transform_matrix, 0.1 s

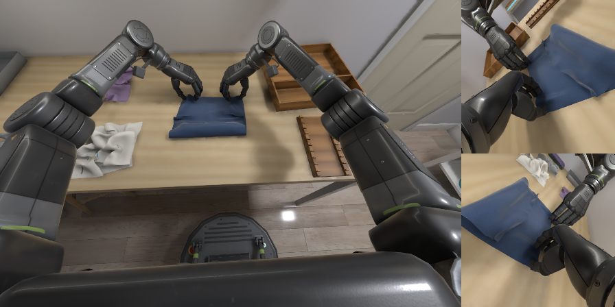R 616 -48 16, 0 2 -100, -5 100 2, 31, tips 15 22 124, 21 68 125, 4 68 125, -12 69 122, -28 69 109. L 625 123 16, 0 -2 -100, 6 100 -2, 29, tips 15 -25 125, 21 -69 125, 4 -68 125, -13 -69 122, -28 -71 109. Base. Head -3 54. Camera 150 -4 475, 44 -3 -90, -5 -100 1
right matrix: -0.999 -0.052 -0.003 0.616 -0.052 0.998 0.019 -0.048 0.002 0.019 -1.000 0.016; gripper: 0.031; thumb: 0.015 0.022 0.124; index: 0.021 0.068 0.125; middle: 0.004 0.068 0.125; ring: -0.012 0.069 0.122; little: -0.028 0.069 0.109
left matrix: -0.998 0.063 -0.004 0.625 0.063 0.998 -0.017 0.123 0.003 -0.017 -1.000 0.016; gripper: 0.029; thumb: 0.015 -0.025 0.125; index: 0.021 -0.069 0.125; middle: 0.004 -0.068 0.125; ring: -0.013 -0.069 0.122; little: -0.028 -0.071 0.109
base: 0.000 0.000 0.000
head: -0.055 0.938

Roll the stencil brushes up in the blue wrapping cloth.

right matrix: -0.999 -0.050 -0.003 0.616 -0.050 0.999 0.020 -0.045 0.002 0.020 -1.000 0.014; gripper: 0.022; thumb: 0.015 0.027 0.124; index: 0.021 0.063 0.125; middle: 0.004 0.063 0.125; ring: -0.012 0.064 0.122; little: -0.027 0.064 0.109
left matrix: -0.998 0.063 -0.005 0.624 0.063 0.998 -0.019 0.120 0.004 -0.020 -1.000 0.014; gripper: 0.020; thumb: 0.015 -0.030 0.125; index: 0.021 -0.065 0.125; middle: 0.004 -0.063 0.125; ring: -0.013 -0.064 0.122; little: -0.028 -0.066 0.109
